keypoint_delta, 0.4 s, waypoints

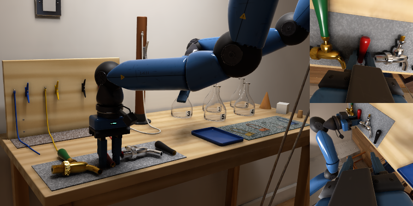R 87 187 1018, -29 53 -80, 18 85 50, 55. L -109 343 829, 0 100 0, 86 0 51, 27. Camera 357, 1 22 98, 100 -3 0

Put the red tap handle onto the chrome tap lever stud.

R500500500 L500496500477499486523499513
